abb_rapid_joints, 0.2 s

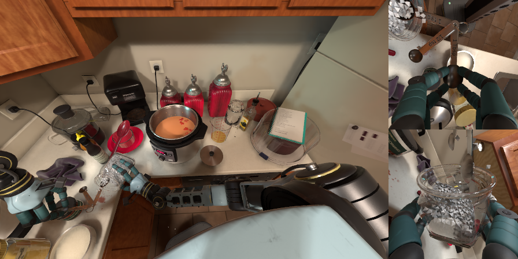R joints 18 3 -71 69 -110 -33 152, 468 171 117, 77 63 9, 16 -32 93, 104, tips 18 -59 132, 19 61 131, -19 58 132, -19 -57 131. L joints 86 74 -94 113 -88 95 -149, 374 335 202, -25 4 -97, -96 13 25, 13, tips 19 14 131, 19 -15 131, -19 -16 131, -19 15 131. Torso joints 892. Base. Head -25 49. Camera 126 -29 678, 59 -28 -76, -42 -91 0
T_ROB_R: MoveAbsJ [18.1,2.8,-71.0,69.1,-110.5,-32.8,152.1], vmax, fine, tool0;
T_ROB_R: g_MoveTo 104.0;
T_ROB_R: Set_thumb [18.4,-59.2,132.0];
T_ROB_R: Set_index [18.6,60.9,131.1];
T_ROB_R: Set_middle [-18.6,58.1,131.7];
T_ROB_R: Set_ring [-18.6,-56.6,130.9];
T_ROB_L: MoveAbsJ [85.7,74.0,-94.5,112.9,-87.7,95.0,-148.6], vmax, fine, tool0;
T_ROB_L: g_MoveTo 12.9;
T_ROB_L: Set_thumb [19.1,14.4,130.6];
T_ROB_L: Set_index [18.6,-14.6,131.1];
T_ROB_L: Set_middle [-18.6,-16.1,131.3];
T_ROB_L: Set_ring [-18.6,15.4,130.8];
Set_torso [891.7];
Set_base [0.0,0.0,0.0];
Set_head [-24.8,49.2];

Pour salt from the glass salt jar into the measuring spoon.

T_ROB_R: MoveAbsJ [18.2,2.9,-71.1,69.2,-110.8,-33.1,152.3], vmax, fine, tool0;
T_ROB_R: g_MoveTo 89.3;
T_ROB_R: Set_thumb [18.4,-33.1,135.9];
T_ROB_R: Set_index [18.6,8.7,127.7];
T_ROB_R: Set_middle [-18.6,8.8,127.6];
T_ROB_R: Set_ring [-18.6,-8.3,127.0];
T_ROB_L: MoveAbsJ [85.4,78.5,-94.2,117.0,-88.6,93.8,-149.1], vmax, fine, tool0;
T_ROB_L: g_MoveTo 0.0;
T_ROB_L: Set_thumb [18.2,3.4,126.4];
T_ROB_L: Set_index [18.6,3.3,123.0];
T_ROB_L: Set_middle [-18.6,2.9,123.3];
T_ROB_L: Set_ring [-18.6,-2.6,122.8];
